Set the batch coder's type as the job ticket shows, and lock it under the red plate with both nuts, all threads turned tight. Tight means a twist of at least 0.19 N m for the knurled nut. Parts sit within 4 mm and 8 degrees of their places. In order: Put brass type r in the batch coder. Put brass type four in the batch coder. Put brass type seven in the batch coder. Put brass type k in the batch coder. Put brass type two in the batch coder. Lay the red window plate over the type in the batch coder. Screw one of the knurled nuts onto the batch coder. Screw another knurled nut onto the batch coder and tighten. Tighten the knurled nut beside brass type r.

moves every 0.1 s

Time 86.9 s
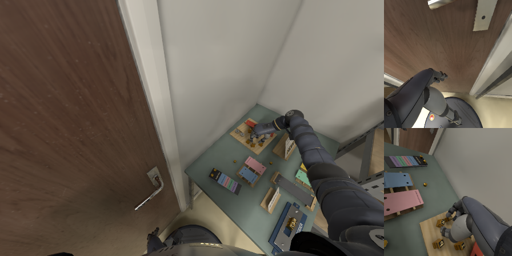C548 R593659364500600500401500515015t515526624i515568625m506543574r490540566l478539559e601600289 L477675257529591531593482466096t515512623i521394624m504394625r487393622l472396602e426616182

R496513501500489500500
R498513501
R500510500
R500506499
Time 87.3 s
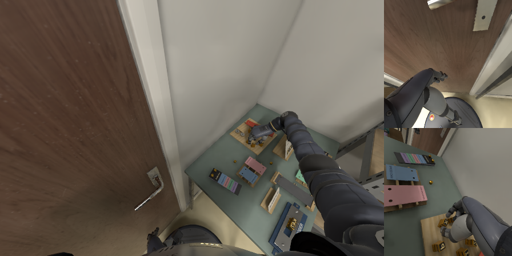C548 R592664364500600500400500505015t515526624i515568625m506543574r490540566l478539559e597598294 L477675257529591531593482466096t515512623i521394624m504394625r487393622l472396602e426616182

hold
R500501500
hold
hold
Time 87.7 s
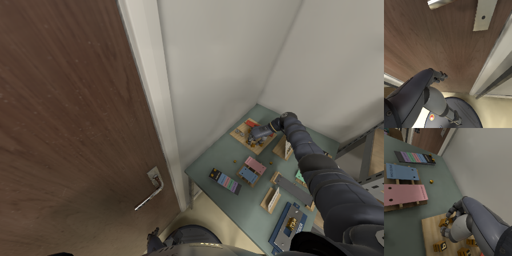C548 R592665364500600500400500506015t515526624i515568625m506543574r490540566l478539559e597598294 L477675257529591531593482466096t515512623i521394624m504394625r487393622l472396602e426616182

Rt500504500i500496500
Ri500495500
Rt500504500i500495500
Rt500504500i500495500
